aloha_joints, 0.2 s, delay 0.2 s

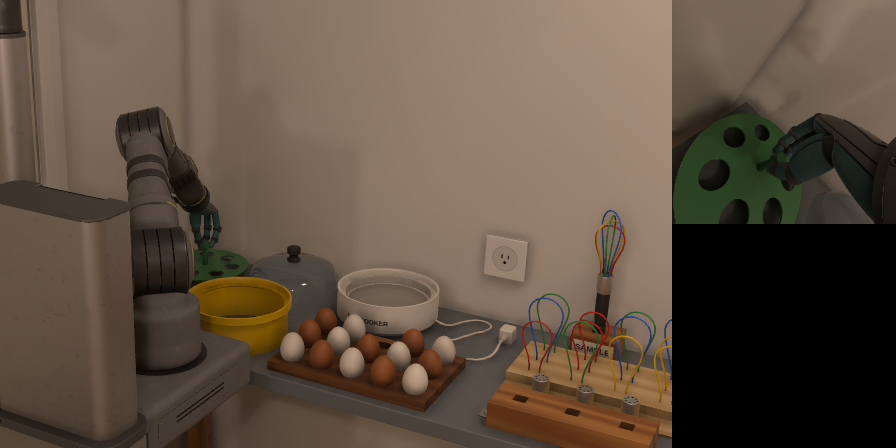R joints -44 50 -18 76 -17 25 49, 585 276 907, 0 0 -100, 100 1 0, 10, tips 13 26 104, 19 49 105, 3 49 105. Torso joints 576. Base. Camera -1159 -934 1701, 84 43 -33, 47 -88 3
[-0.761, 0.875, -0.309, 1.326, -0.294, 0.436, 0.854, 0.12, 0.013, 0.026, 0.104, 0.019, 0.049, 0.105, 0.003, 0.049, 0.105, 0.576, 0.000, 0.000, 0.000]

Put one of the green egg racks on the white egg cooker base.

[-0.671, 0.634, -0.258, 1.406, -0.272, 0.555, 0.691, 0.00, 0.014, 0.043, 0.098, 0.017, 0.038, 0.101, 0.003, 0.044, 0.103, 0.576, 0.000, 0.000, 0.000]
